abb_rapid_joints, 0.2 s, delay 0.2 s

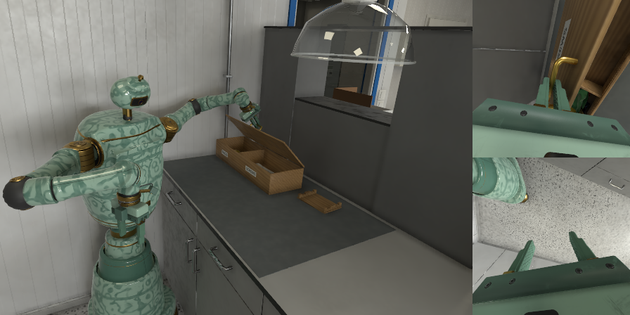R joints 98 70 -80 115 -128 123 -87, 425 -342 1040, -1 0 -100, 100 -1 -1, 68. L joints 63 107 -38 99 -139 104 -70, 359 685 1176, 30 50 -81, -43 -69 -58, 10. Torso joints 317. Base. Camera 1119 -976 1644, -44 83 -34, 87 48 5
T_ROB_R: MoveAbsJ [97.7,69.6,-79.9,114.6,-128.3,123.2,-86.9], vmax, fine, tool0;
T_ROB_R: g_MoveTo 68.3;
T_ROB_L: MoveAbsJ [63.5,106.7,-37.8,98.9,-139.3,104.0,-69.7], vmax, fine, tool0;
T_ROB_L: g_MoveTo 9.9;
Set_torso [316.9];
Set_base [0.0,0.0,0.0];

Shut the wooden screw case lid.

T_ROB_R: MoveAbsJ [97.7,69.7,-79.9,114.7,-128.2,123.1,-86.9], vmax, fine, tool0;
T_ROB_L: MoveAbsJ [67.2,110.5,-44.3,106.1,-136.9,100.9,-63.0], vmax, fine, tool0;
T_ROB_L: g_MoveTo 7.2;
Set_base [-0.1,0.1,0.0];
